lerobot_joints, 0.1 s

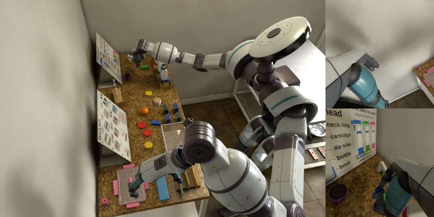R joints 30 51 13 72 12 -81 54, 584 -895 116, 1 -2 -100, 20 -98 2, 8, tips 24 36 134, 27 75 136, 9 55 81. L joints 97 60 -37 97 71 -105 25, 664 446 633, 0 0 -100, -100 0 0, 119, tips 21 14 152, 30 -130 154, 6 -130 154. Torso joints 539. Base. Camera 708 831 1398, -12 -67 -73, -98 21 -3
{"right_j1.pos": 30.1, "right_j2.pos": 50.8, "right_j3.pos": 13.4, "right_j4.pos": 71.5, "right_j5.pos": 11.7, "right_j6.pos": -80.5, "right_j7.pos": 54.2, "right_grip.pos": 7, "right_thumb_x.pos": 24.2, "right_thumb_y.pos": 36.1, "right_thumb_z.pos": 133.8, "right_index_x.pos": 26.7, "right_index_y.pos": 74.8, "right_index_z.pos": 135.7, "right_middle_x.pos": 8.8, "right_middle_y.pos": 54.7, "right_middle_z.pos": 80.5, "left_j1.pos": 96.6, "left_j2.pos": 60.2, "left_j3.pos": -36.7, "left_j4.pos": 97.1, "left_j5.pos": 71.0, "left_j6.pos": -105.0, "left_j7.pos": 24.6, "left_grip.pos": 100, "left_thumb_x.pos": 21.4, "left_thumb_y.pos": 13.5, "left_thumb_z.pos": 151.9, "left_index_x.pos": 29.9, "left_index_y.pos": -129.6, "left_index_z.pos": 153.6, "left_middle_x.pos": 5.8, "left_middle_y.pos": -130.1, "left_middle_z.pos": 154.5, "t1.pos": 538.9, "forward.pos": 0.0, "left.pos": 0.0, "turn_left.pos": 0.0}

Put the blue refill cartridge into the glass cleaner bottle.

{"right_j1.pos": 20.8, "right_j2.pos": 51.2, "right_j3.pos": 20.6, "right_j4.pos": 84.5, "right_j5.pos": 14.4, "right_j6.pos": -88.3, "right_j7.pos": 54.7, "right_grip.pos": 0, "right_thumb_x.pos": 25.0, "right_thumb_y.pos": 43.1, "right_thumb_z.pos": 131.5, "right_index_x.pos": 27.5, "right_index_y.pos": 69.0, "right_index_z.pos": 133.4, "right_middle_x.pos": 8.8, "right_middle_y.pos": 55.2, "right_middle_z.pos": 79.6, "left_j1.pos": 96.8, "left_j2.pos": 60.1, "left_j3.pos": -36.7, "left_j4.pos": 97.1, "left_j5.pos": 71.0, "left_j6.pos": -105.2, "left_j7.pos": 24.6, "left_grip.pos": 100, "left_thumb_x.pos": 21.4, "left_thumb_y.pos": 13.5, "left_thumb_z.pos": 151.9, "left_index_x.pos": 29.9, "left_index_y.pos": -129.6, "left_index_z.pos": 153.6, "left_middle_x.pos": 5.8, "left_middle_y.pos": -130.1, "left_middle_z.pos": 154.5, "t1.pos": 538.3, "forward.pos": 0.1, "left.pos": 0.0, "turn_left.pos": 0.0}
